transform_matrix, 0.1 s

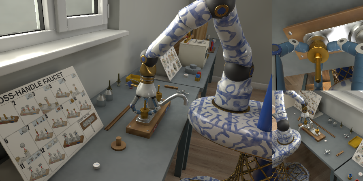R 407 150 75, 1 0 -100, -70 -71 -1, 40, tips 0 -28 133, 27 13 133, -21 15 133. Base. Camera 127 1008 556, 33 -86 -38, -93 -37 5
matrix: 0.712 -0.702 0.007 0.407 -0.702 -0.712 0.005 0.150 0.001 -0.008 -1.000 0.075; gripper: 0.040; thumb: 0.000 -0.028 0.133; index: 0.027 0.013 0.133; middle: -0.021 0.015 0.133
base: 0.000 0.000 0.000

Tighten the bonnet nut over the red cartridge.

matrix: 0.714 -0.700 0.007 0.418 -0.700 -0.714 0.005 0.137 0.002 -0.008 -1.000 0.100; gripper: 0.054; thumb: 0.000 -0.034 0.135; index: 0.032 0.017 0.137; middle: -0.031 0.019 0.136
